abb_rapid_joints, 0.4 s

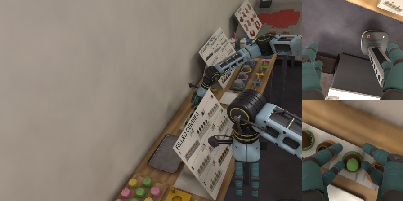R joints 71 54 -91 78 -110 43 -66, 627 -329 922, 49 7 -87, 14 -99 0, 32, tips 19 -24 131, 19 24 131, -19 24 131, -19 -23 131. L joints 152 76 -128 107 110 -108 119, 394 380 1225, 0 0 -100, 0 -100 0, 112, tips 19 66 131, 19 -66 131, -19 -66 131, -19 66 131. Torso joints 785. Base. Camera 427 865 1823, 30 -77 -56, -95 -23 -19
T_ROB_R: MoveAbsJ [70.8,54.1,-90.7,77.8,-110.1,43.4,-65.9], vmax, fine, tool0;
T_ROB_R: g_MoveTo 32.1;
T_ROB_R: Set_thumb [18.6,-24.2,131.3];
T_ROB_R: Set_index [18.6,24.1,131.1];
T_ROB_R: Set_middle [-18.6,24.1,131.2];
T_ROB_R: Set_ring [-18.6,-23.4,130.6];
T_ROB_L: MoveAbsJ [152.1,75.6,-128.2,106.5,109.6,-107.7,119.1], vmax, fine, tool0;
T_ROB_L: g_MoveTo 111.7;
T_ROB_L: Set_thumb [18.6,66.1,131.0];
T_ROB_L: Set_index [18.6,-66.1,131.0];
T_ROB_L: Set_middle [-18.6,-66.1,131.0];
T_ROB_L: Set_ring [-18.6,66.1,131.0];
Set_torso [785.2];
Set_base [0.0,0.0,0.0];

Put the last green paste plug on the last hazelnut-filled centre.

T_ROB_R: MoveAbsJ [71.4,65.4,-90.7,93.9,-115.1,46.0,-58.4], vmax, fine, tool0;
T_ROB_R: g_MoveTo 32.8;
T_ROB_R: Set_thumb [18.6,-24.5,131.3];
T_ROB_R: Set_index [18.6,24.6,131.0];
T_ROB_R: Set_middle [-18.6,24.0,131.3];
T_ROB_R: Set_ring [-18.6,-23.2,130.2];
T_ROB_L: MoveAbsJ [152.2,75.7,-128.2,106.7,109.6,-107.8,119.2], vmax, fine, tool0;
Set_base [0.1,0.0,0.0];
